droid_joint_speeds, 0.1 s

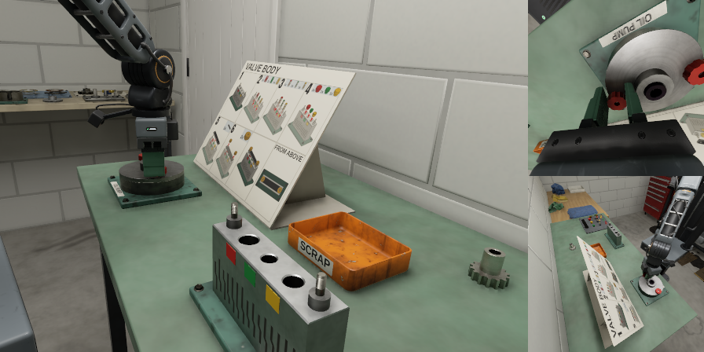R joints -25 21 111 0 49 49, 443 175 66, 0 0 -100, 42 91 0, 28. Torso joints 467. Camera 154 -492 297, 62 72 -33, 77 -64 4

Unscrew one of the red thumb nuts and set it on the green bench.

[0.01, -0.01, 0.01, 0.00, -0.01, -0.60, 0.76, 0.000]
